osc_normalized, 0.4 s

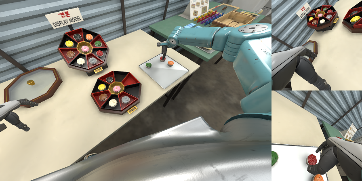R 644 -417 67, 0 1 -100, 92 -38 -1, 34, tips 15 13 124, 15 81 125, 7 43 74. L 407 390 102, 0 0 -100, -100 5 0, 96, tips 15 12 123, 21 -105 124, 4 -105 125. Base. Head -19 57. Camera 124 -22 529, 51 -17 -84, -32 -95 0

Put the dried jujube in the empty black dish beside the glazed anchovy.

[0.040, -0.060, -0.002, 0.000, 0.006, -0.046, 0.29, 0.000, 0.000, 0.000, 0.000, 0.000, 0.000, 0.000, 0.000, 0.000, 0.000, 0.000, 0.000, 0.000, 0.000, 0.000, -1.00, 0.000, 0.000, 0.000, 0.000, 0.000, 0.000, 0.000, 0.000, 0.000, 0.000, 0.000, 0.000, 0.000, 0.000]
